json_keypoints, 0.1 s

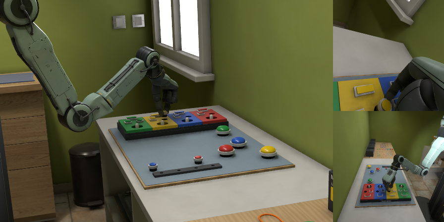R 487 390 86, 0 0 -100, 44 90 0, 11, tips 20 35 148, 21 78 150, 8 54 75, -13 52 68. Base. Camera 678 -1611 572, -9 97 -24, 100 8 -5
{"arm": {"points": [486.9, 389.7, 206.2, 480.4, 375.5, 86.2, 494.3, 403.6, 86.2], "thumb": [19.5, 35.3, 148.3], "index": [20.9, 77.8, 150.2], "middle": [8.4, 53.8, 75.5], "ring": [-13.4, 51.9, 67.8]}, "base": [0.0, 0.0, 0.000]}

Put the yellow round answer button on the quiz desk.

{"arm": {"points": [487.3, 388.7, 204.1, 483.3, 379.7, 84.0, 492.1, 397.7, 84.1], "thumb": [22.5, 48.3, 145.3], "index": [22.7, 64.9, 146.9], "middle": [8.4, 53.8, 75.4], "ring": [-13.4, 52.0, 67.8]}}
